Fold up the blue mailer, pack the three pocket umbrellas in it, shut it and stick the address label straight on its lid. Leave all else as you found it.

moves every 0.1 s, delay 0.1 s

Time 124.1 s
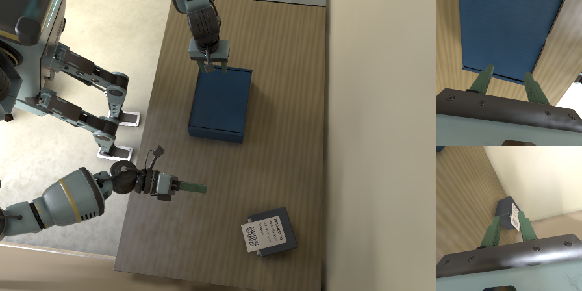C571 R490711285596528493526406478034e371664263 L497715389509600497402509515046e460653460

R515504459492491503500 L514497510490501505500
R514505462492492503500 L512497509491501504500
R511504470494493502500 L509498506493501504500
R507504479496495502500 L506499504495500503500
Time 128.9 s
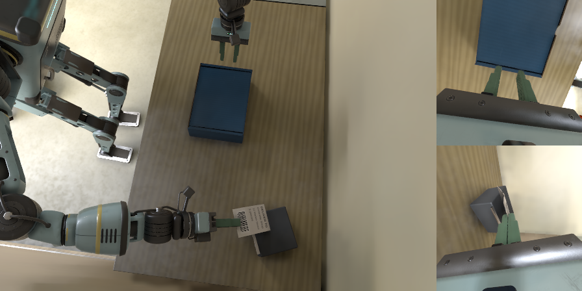C571 R512713268594533505533405502000e388666267 L507713396496597475401500516030e460657469

R496501515500502500500
R497500516
R497501516500502500500
R497501517500502500500
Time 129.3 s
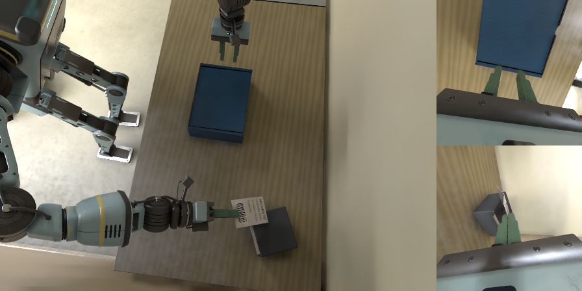C571 R510713275595532503532405501000e391658268 L507713396496597475401500516030e460658468

R497499524500502500500
R496498537500503499500e507495503
R494498547500504499500e507501503
R493498549500505499500e509507504
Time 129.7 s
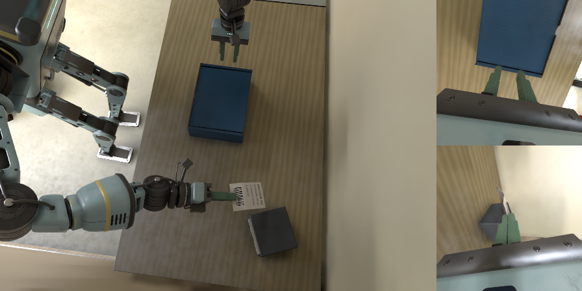C571 R508712290595531498531405499000e394655269 L507713396496597475401500516030e460658469

R493497549500505499500e512508506
R493498550500505499500e517509509
R494497550500505498500e523507513
R494498550500504498500e526506516
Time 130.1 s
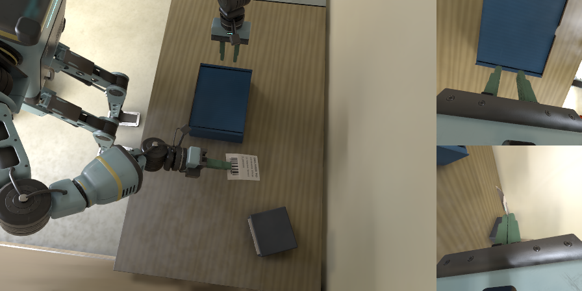C571 R506711312595530491530405497000e401658273 L506713396496597475401500516030e460658468

R494497550500504498500e530503520
R494497550500505499500
R494497550500505499500
R494497550500505498500e533507531
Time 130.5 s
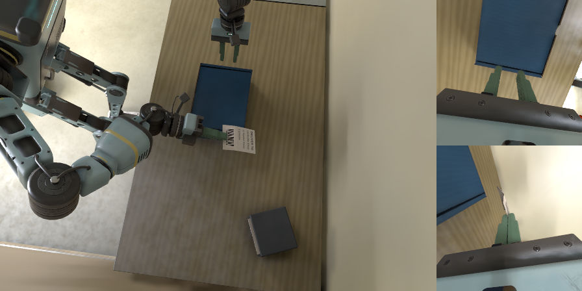C571 R503710333595528484528404495000e415661283 L507713396496597475401500516030e460658469

R493497549500505498500e532508534
R493497549500505499500e531509538
R494498549500505499500e529510541
R493499548500504498500e526511543
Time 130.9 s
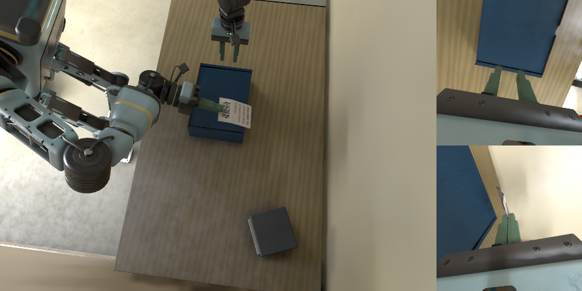C571 R500709355594526477526404493000e429665299 L507713396496597475401500516030e460658468

R490504542500504498500e521514542 L500502493
R485516532500505499500e514520535 L498505479
R484523519501504499500e507522525 L497508467
R486524509e502518514 L497509463
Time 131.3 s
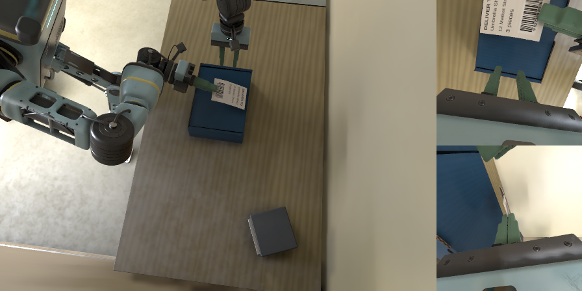C571 R494715369593525471523403491000e435672314 L506715388495597475401500516030e460659461

R491521503 L498509464
R494518501 L498509465
R496514501 L497513468
R497510500 L497518472
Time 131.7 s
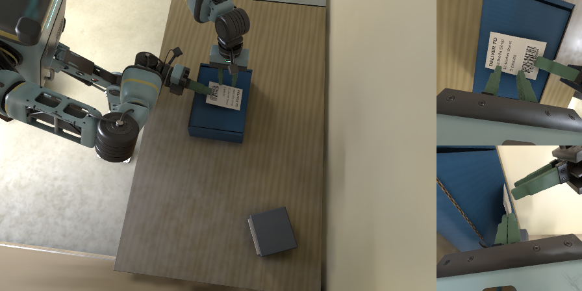C571 R491723370593524471523403491000e435678316 L505720373495597475401499516030e456662443

R499504500500500500512 L498520480
R500499500 L499519490
R495496501 L501514498
R485496504
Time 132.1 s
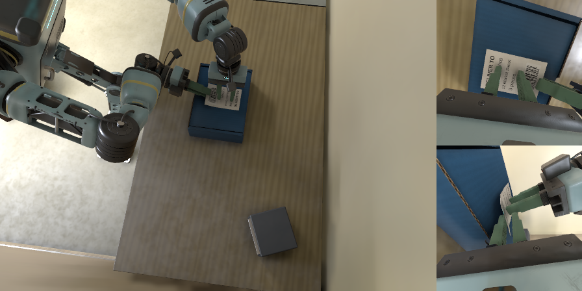C571 R491723370593524471523403491012e435678316 L504726367495597475401500516030e452666435

R478495497 L500503501
R482491474e492490475 L500496501
R491487457500500500540e487480461 L494491502500500500500
R497484456500500500540e484479460 L482492503e513491530
